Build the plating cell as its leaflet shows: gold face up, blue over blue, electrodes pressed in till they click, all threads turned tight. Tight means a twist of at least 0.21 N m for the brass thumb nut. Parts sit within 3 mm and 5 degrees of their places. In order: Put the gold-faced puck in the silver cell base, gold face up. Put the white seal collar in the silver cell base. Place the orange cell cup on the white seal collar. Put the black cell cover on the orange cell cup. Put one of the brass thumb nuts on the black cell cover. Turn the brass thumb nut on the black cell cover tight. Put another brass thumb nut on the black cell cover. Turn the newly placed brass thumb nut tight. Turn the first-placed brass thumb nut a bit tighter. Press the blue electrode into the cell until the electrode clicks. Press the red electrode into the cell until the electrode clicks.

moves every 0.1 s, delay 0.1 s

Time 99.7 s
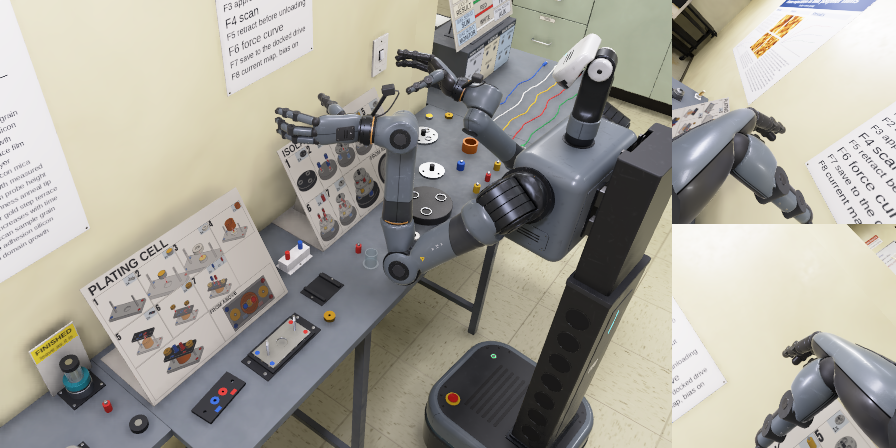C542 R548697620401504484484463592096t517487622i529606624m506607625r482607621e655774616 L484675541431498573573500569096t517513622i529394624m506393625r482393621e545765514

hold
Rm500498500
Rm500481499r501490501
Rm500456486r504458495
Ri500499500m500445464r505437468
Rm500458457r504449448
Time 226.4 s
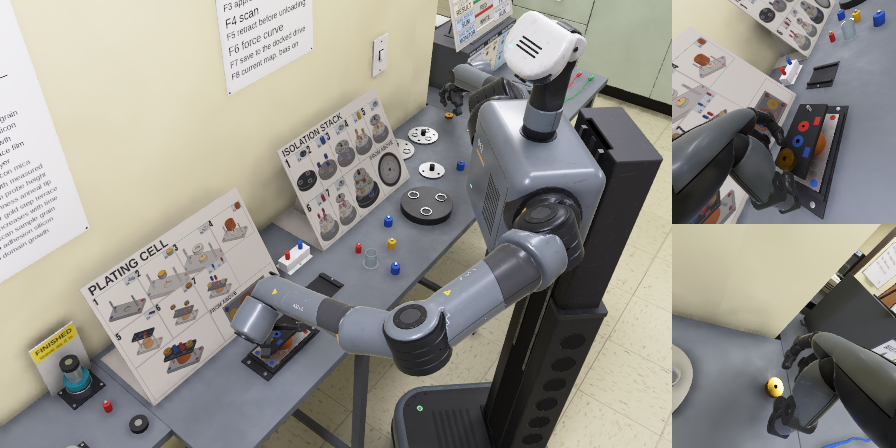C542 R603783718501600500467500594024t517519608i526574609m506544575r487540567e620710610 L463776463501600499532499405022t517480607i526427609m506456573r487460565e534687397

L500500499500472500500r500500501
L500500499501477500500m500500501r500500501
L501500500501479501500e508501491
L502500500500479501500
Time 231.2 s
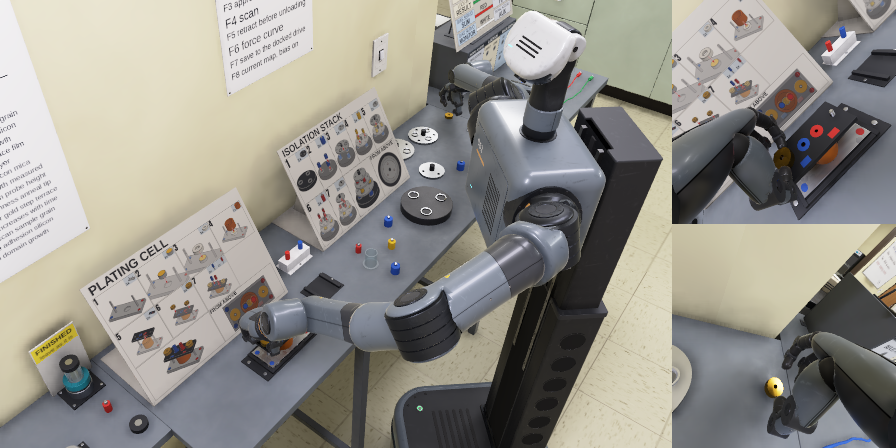C542 R603783718501600500467500594024t517519608i526574609m506544575r487540567e620710610 L463778463500600500560500420012t517473608i525436609m506455564r486457557e533677397

L499500501500519500500t501495498i499508497e504521497
L500500501500520499500t500493497i499509496e507532495
L500500501500520499500t501492496i499510495
L500500501500524499500t501490496i499512494
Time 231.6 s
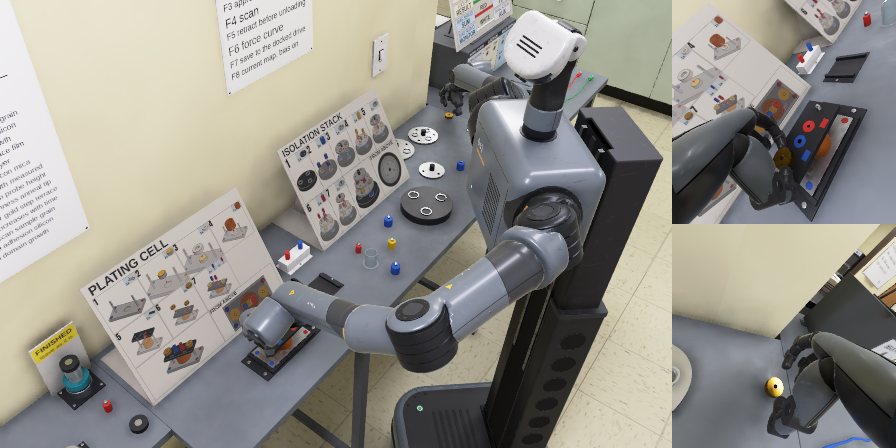C542 R603783718501600501467500594024t517519608i526574609m506544575r487540567e620710610 L463778463500600500534500406012t517473608i525436609m506455564r486457557e534687397

L500500501499534499500
L500500502500543499500
L501500501500546499500
L501500501500542499500
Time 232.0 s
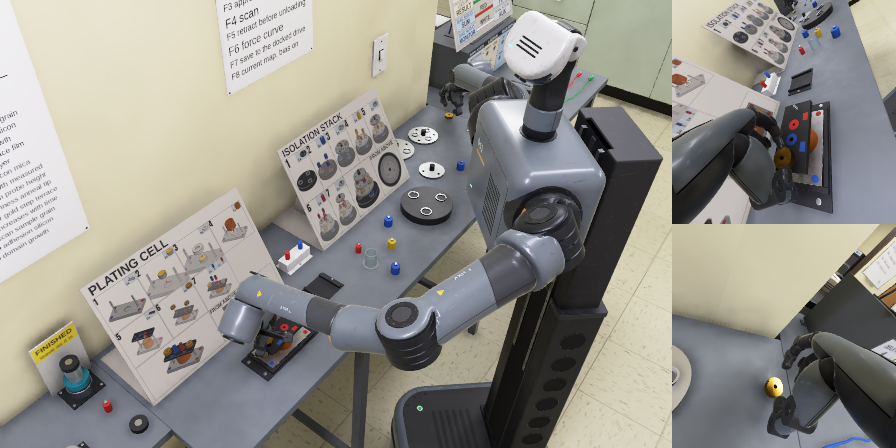C542 R603783718501600501467500594024t517519608i526574609m506544575r487540567e620710610 L464778464500600501475501403011t517473608i525436609m506455564r486457557e529696409

L501500501500532499500
L501500501499524499500
L501499500499520499500
L501500500499518500500
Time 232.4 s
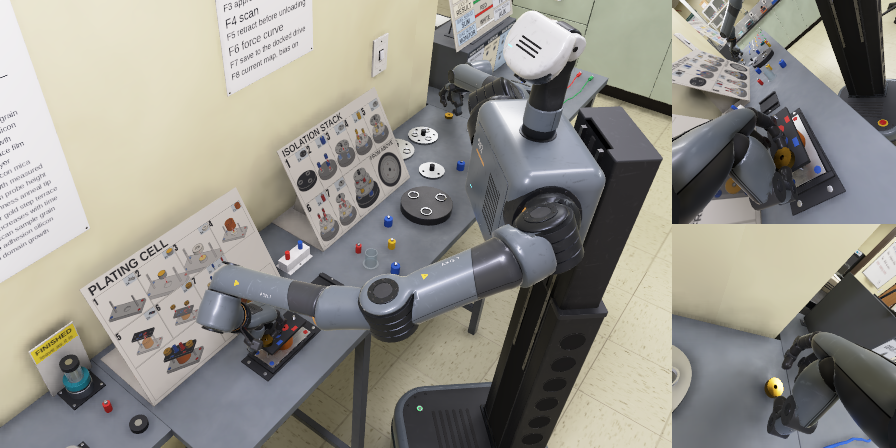C542 R603783718501600501467500594024t517519608i526574609m506544575r487540567e620710610 L464778464501600501439501421011t517473608i525436609m506455564r486457557e524698424

L501500500499517500500
L501500500499516499500
L501500500499513499500
L501500500499509500500
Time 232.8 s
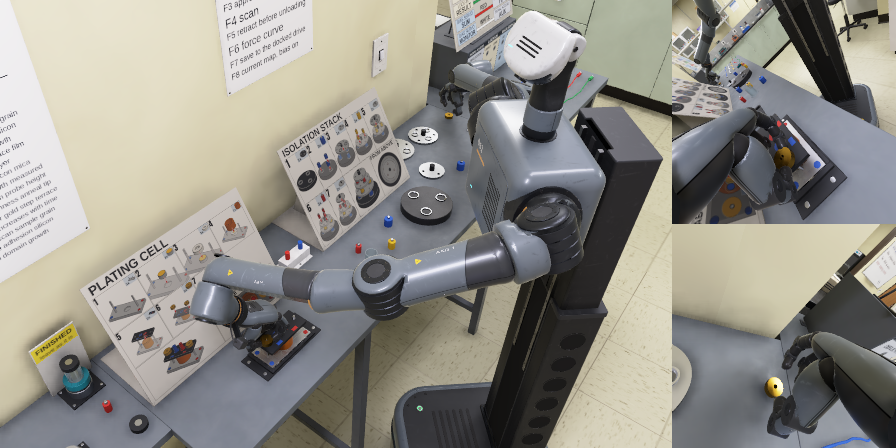C542 R603783718501600500467500594024t517519608i526574609m506544575r487540567e620710610 L464778465500600501422501437011t517473608i525436609m506455564r486457557e522699435

hold
hold
L500500500499500499500
Lt501492496i499510495
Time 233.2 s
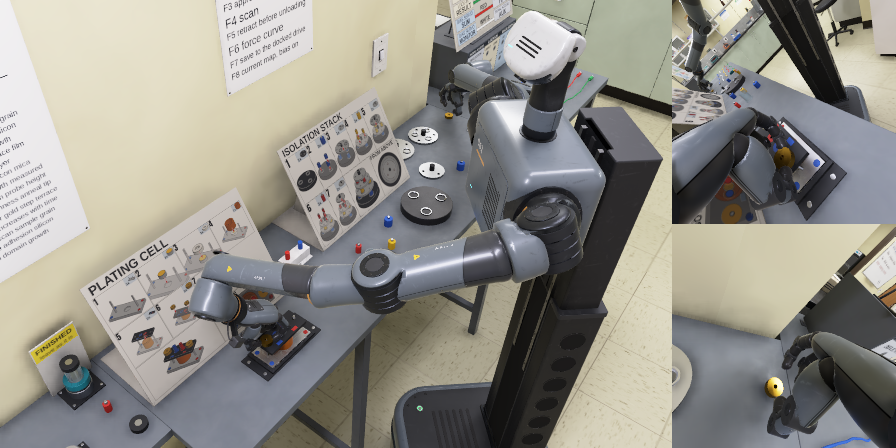C542 R603783718501600501467500594024t517519608i526574609m506544575r487540567e620710610 L464778465501600501420501440011t517473608i525436609m506455564r486457557e522699438

Lt501491496
Li499511495
R500502501 Lt501494498i500507497
R500507504 Lt500499500i500502500
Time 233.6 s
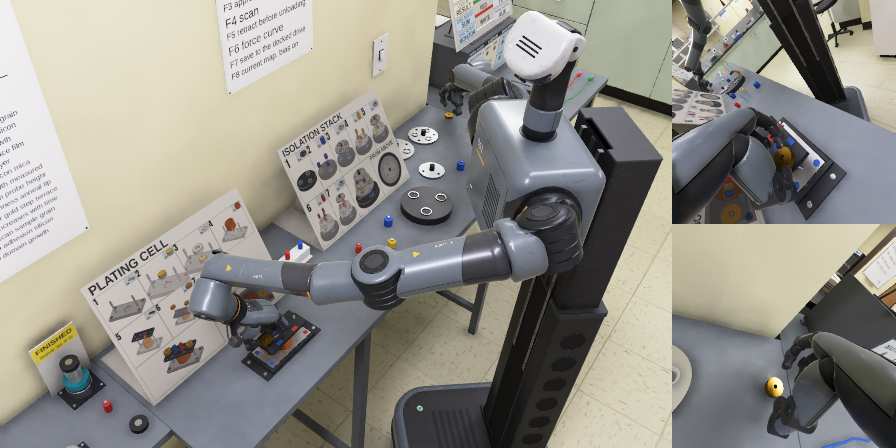C542 R603783718501600500467500594024t517519608i526574609m506544575r487540567e619710610 L464778465501600501420501440011t518473608i525436609m506455564r486457557e522699438

R499513505 L501497500t500501500i500499500
R499519504 L501492500t500502500
R500519502 L501486500500498500500t500502499i500499499e498490481
R501512501e479500506 L501480498499493500500t500503499i500498499e499487473
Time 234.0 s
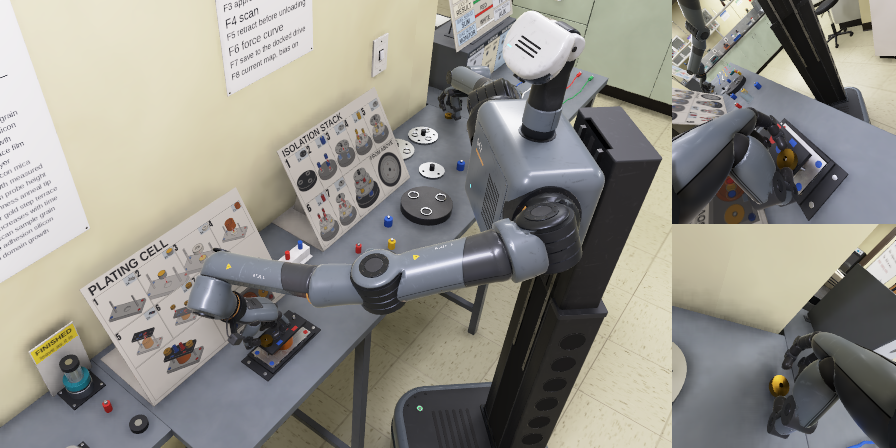C542 R603790720500600500467500594024t517519608i526574609m506544575r487540567e609711614 L464775465501600501421501439014t518475608i526435609m506455564r486457557e521696433

R501505500 L502481496498486499500t500507500i501492500m500501504r500501503e502489467
R501501499 L503489494498476498500t500505500m500501507r500502506e505494463
L502496493497468497500m500502507r500503507e509496462
L502498492497466496500m500500506r500501506e512496463
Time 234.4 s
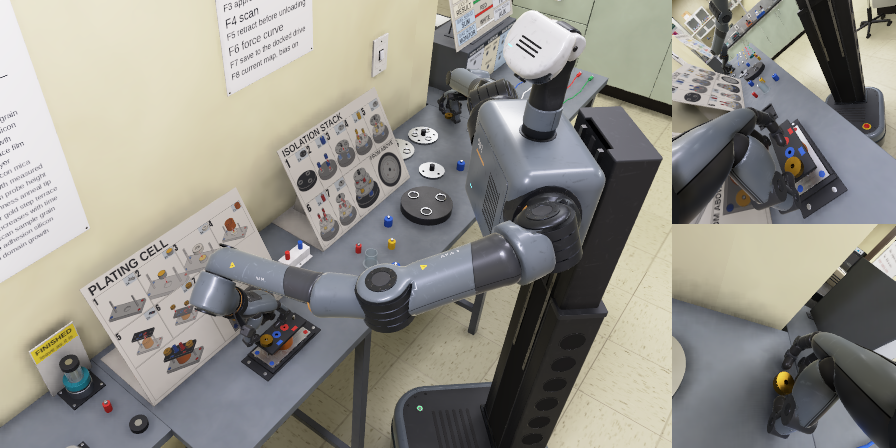C542 R603791720501600501467500594024t517519608i526574609m506544575r487540567e606712614 L465769463504600496445499416023t517481608i526427609m506456570r487459562e524693417

L501497491498466496500m500500504e513494465
L500497490499466495500m500499503r500500502e513493469
L499498488499466494500m500500502r500500502
L499498486499466494500
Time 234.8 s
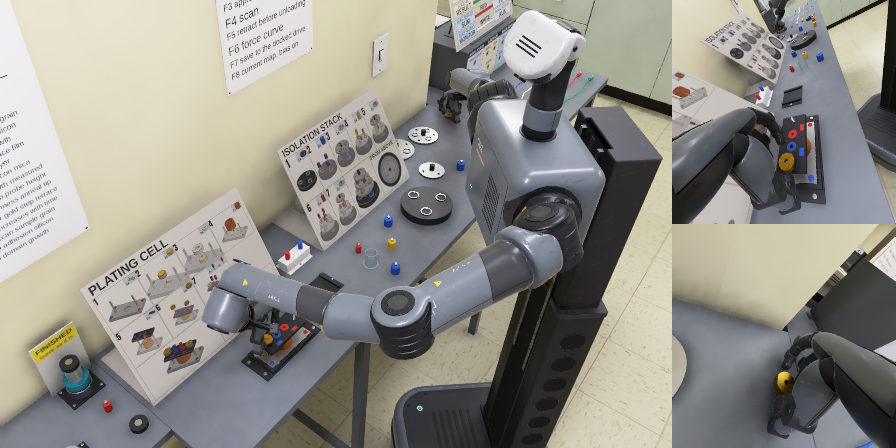C542 R603791720501600501467500594024t517519608i526574609m506544575r487540567e606711614 L465768458514599497494498400024t517481608i526427609m506456574r487460566e530690403

L498499484499467494500
L498502482500467494500e514491478
L499504481502467493500e515490479
L499504481503466493500e516490480
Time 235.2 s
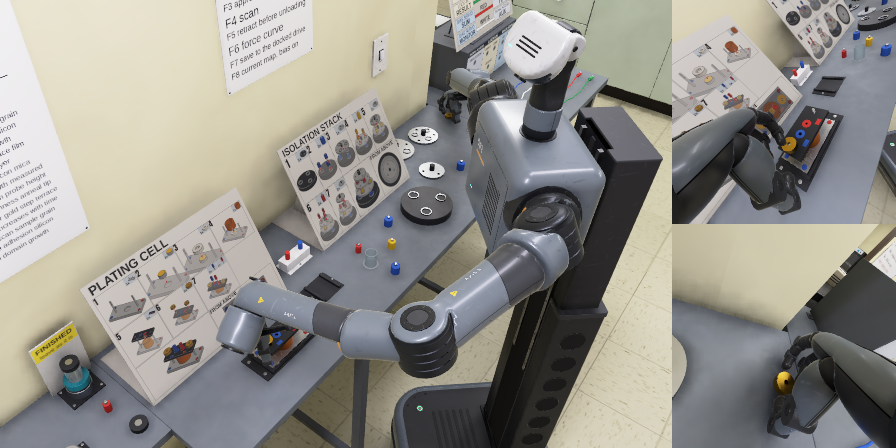C542 R603791720501600501467500594024t517519608i526574609m506544575r487540567e606712614 L465769451523597506544496410023t517481608i526427609m506456575r487459567e536686393

L499506480503467493500e516491482
L500507479504467494500e514490484
L502508479505467494500
L503508479506467494500
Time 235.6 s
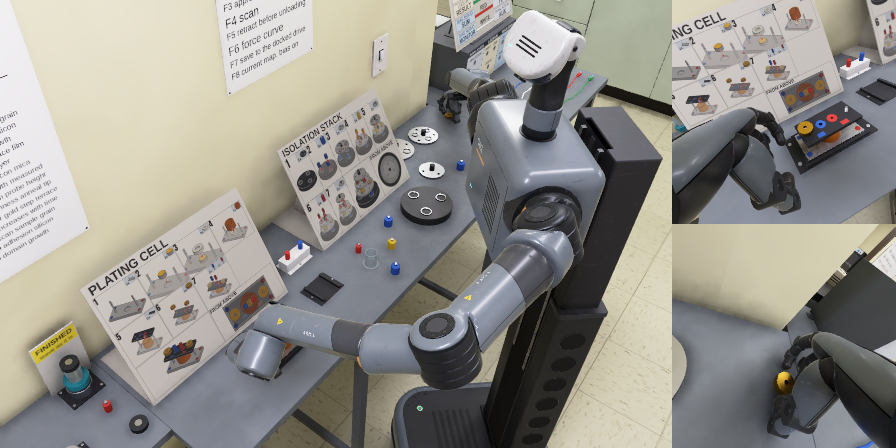C542 R603791720501600501467500594024t517519608i526574609m506544575r487540567e606711614 L465771443525594524582493443023t517481608i526427609m506456575r487459567e543681386

L504508480507468495500
L504506480507471496500e509482493
L505506481507474497500e501475500
L504503483507477497500e490465511
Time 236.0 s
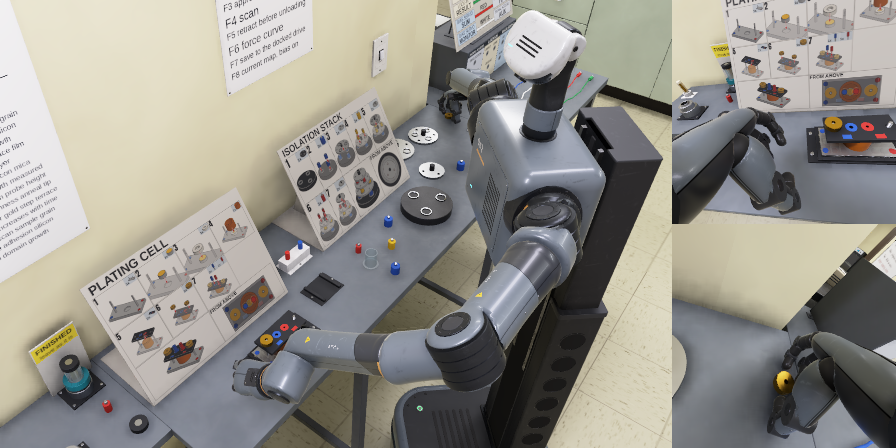C542 R603791720501600501467500594024t517519608i526574609m506544575r487540567e606711614 L466774435516589543598491483023t517481608i526427609m506456575r487459567e547673383

L503499482507480498500
L502496479506481499500
L500493475505480499500
L493484467506476500500e500478507
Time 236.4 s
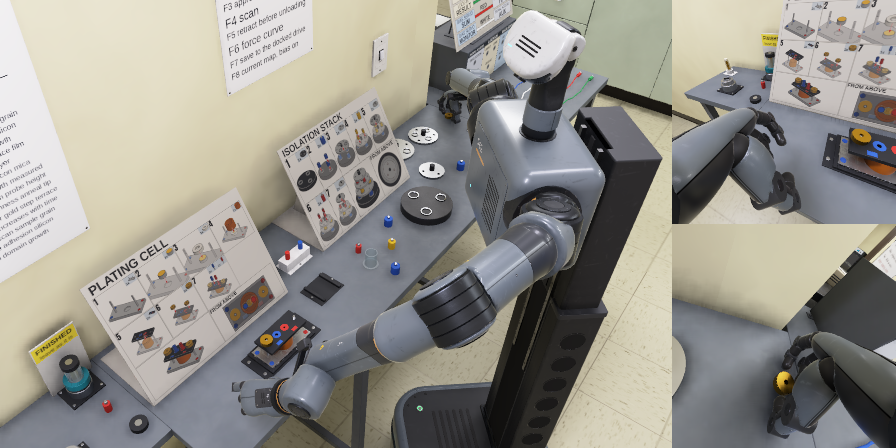C542 R603792720501600501467500594024t517519608i526574609m506544575r487540567e606711614 L466772426502584555599489513023t517481608i526427609m506456575r487459567e541659390

L487476461507472500500
L484476462507473500500
L482479470505477501500e500486507
L486487482503484501500e499493505
